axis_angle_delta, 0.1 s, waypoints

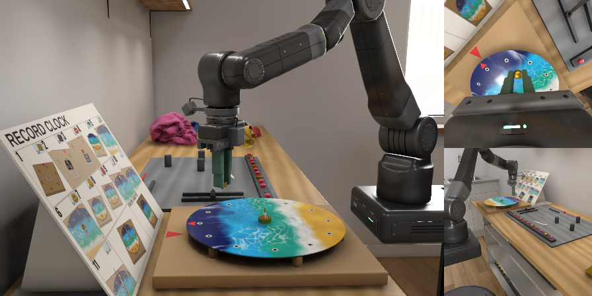R 586 297 112, 0 0 -100, -55 -84 0, 17. Base. Camera 607 1142 344, -2 -98 -19, -100 3 0

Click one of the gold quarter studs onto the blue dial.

position: 2.8 4.8 -0.1; rotation: 0.13 -0.09 -0.99 2.4; gripper: 0.8
base: 0.0 -0.1 0.0
